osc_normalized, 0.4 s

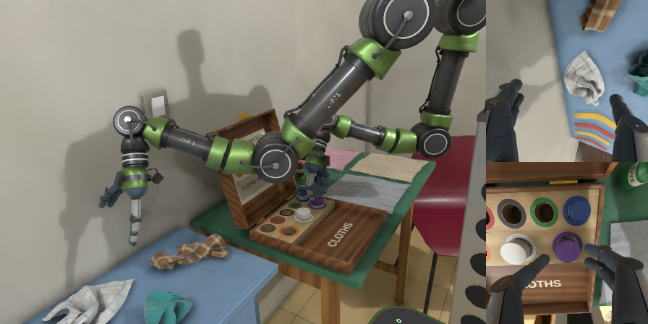R 358 103 857, -1 -1 -100, 18 -98 1, 52, tips 0 -35 146, 12 34 147, -12 34 147. L 532 686 973, 33 34 -88, -94 6 -33, 126, tips 0 75 145, 12 -74 147, -12 -74 147. Base. Camera -220 948 1357, 69 -63 -34, -70 -71 -10

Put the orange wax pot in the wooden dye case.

[0.024, -0.150, 0.053, 0.013, -0.015, -0.031, 0.16, 0.000, 0.000, 0.000, 0.000, 0.000, 0.000, 0.000, 0.000, 0.000, 0.000, 0.000, 0.000, 0.000, 0.000, 0.000, -1.00, 0.000, 0.000, 0.000, 0.000, 0.000, 0.000, 0.000, 0.000, 0.000, 0.000, 0.000, 0.000]
